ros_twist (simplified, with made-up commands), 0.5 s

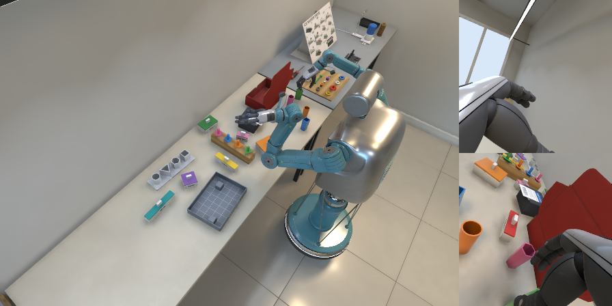R 499 -311 137, 0 0 -100, 58 82 0, 52, tips 15 13 124, 21 80 125, 4 80 125. L 477 378 425, 90 31 -31, 17 -90 -40, 96, tips 15 12 123, 21 -106 124, 4 -106 125. Base. Camera -58 1167 1381, 37 -49 -79, -77 -64 3

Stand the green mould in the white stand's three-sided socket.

right_twist: {linear: {x: 0.070, y: -0.033, z: 0.020}, angular: {x: 0.00, y: 0.00, z: -0.05}}
right_gripper: {position: 0.052}
right_thumb: {thumb_x: 0.000, thumb_y: 0.000, thumb_z: 0.000}
right_index: {index_x: 0.000, index_y: 0.000, index_z: 0.000}
right_middle: {middle_x: 0.000, middle_y: 0.000, middle_z: 0.000}
left_twist: {linear: {x: 0.000, y: 0.000, z: 0.000}, angular: {x: 0.00, y: 0.00, z: 0.00}}
left_gripper: {position: 0.096}
left_thumb: {thumb_x: 0.000, thumb_y: 0.000, thumb_z: 0.000}
left_index: {index_x: 0.000, index_y: 0.000, index_z: 0.000}
left_middle: {middle_x: 0.000, middle_y: 0.000, middle_z: 0.000}
cmd_vel: {linear: {x: 0.000, y: 0.000}, angular: {z: 0.000}}
